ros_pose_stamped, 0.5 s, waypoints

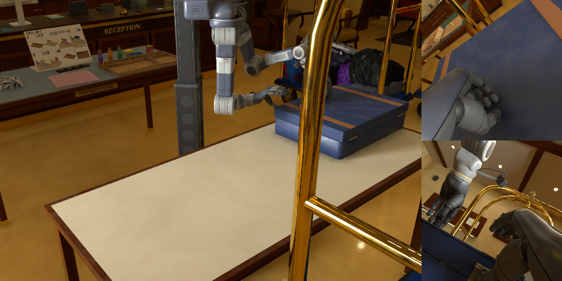R 333 -1 144, 89 -32 -33, 31 -12 94, 74, tips 16 0 124, 21 89 126, 4 89 125, -13 90 122, -28 92 108. L 508 49 146, 2 -1 -100, -87 49 -3, 11, tips 16 -37 123, 21 -64 125, 4 -64 125, -12 -64 122, -28 -67 109. Base. Camera 238 -1960 866, -12 89 -43, 99 12 -2
right_pose: {position: {x: 0.3333, y: -0.0009, z: 0.1437}, orientation: {x: 0.668, y: 0.467, z: 0.337, w: 0.471}}
right_gripper: {position: 0.0744}
right_thumb: {thumb_x: 0.0158, thumb_y: -0.0001, thumb_z: 0.1239}
right_index: {index_x: 0.0208, index_y: 0.0894, index_z: 0.1256}
right_middle: {middle_x: 0.0041, middle_y: 0.0893, middle_z: 0.1255}
right_ring: {ring_x: -0.0125, ring_y: 0.0904, ring_z: 0.1216}
right_little: {little_x: -0.0276, little_y: 0.0917, little_z: 0.1083}
left_pose: {position: {x: 0.5080, y: 0.0492, z: 0.1460}, orientation: {x: -0.506, y: 0.862, z: -0.011, w: 0.006}}
left_gripper: {position: 0.0115}
left_thumb: {thumb_x: 0.0158, thumb_y: -0.0372, thumb_z: 0.1226}
left_index: {index_x: 0.0212, index_y: -0.0637, index_z: 0.1248}
left_middle: {middle_x: 0.0043, middle_y: -0.0637, middle_z: 0.1248}
left_ring: {ring_x: -0.0120, ring_y: -0.0644, ring_z: 0.1220}
left_little: {little_x: -0.0279, little_y: -0.0670, little_z: 0.1093}
base: {forward: 0.0000, left: 0.0000, turn_left: 0.000}

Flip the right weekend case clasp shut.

right_pose: {position: {x: 0.3417, y: -0.0087, z: 0.1434}, orientation: {x: 0.663, y: 0.463, z: 0.337, w: 0.483}}
right_gripper: {position: 0.0587}
right_thumb: {thumb_x: 0.0094, thumb_y: 0.0228, thumb_z: 0.1241}
right_index: {index_x: 0.0208, index_y: 0.0894, index_z: 0.1257}
right_middle: {middle_x: 0.0041, middle_y: 0.0887, middle_z: 0.1255}
right_ring: {ring_x: -0.0125, ring_y: 0.0902, ring_z: 0.1216}
right_little: {little_x: -0.0277, little_y: 0.0920, little_z: 0.1084}
left_pose: {position: {x: 0.5058, y: 0.0509, z: 0.1343}, orientation: {x: -0.507, y: 0.862, z: 0.001, w: 0.000}}
left_gripper: {position: 0.0180}
left_thumb: {thumb_x: 0.0148, thumb_y: -0.0306, thumb_z: 0.1244}
left_index: {index_x: 0.0211, index_y: -0.0630, index_z: 0.1250}
left_middle: {middle_x: 0.0042, middle_y: -0.0637, middle_z: 0.1252}
left_ring: {ring_x: -0.0121, ring_y: -0.0644, ring_z: 0.1220}
left_little: {little_x: -0.0278, little_y: -0.0673, little_z: 0.1093}
base: {forward: -0.0001, left: 0.0001, turn_left: 0.000}
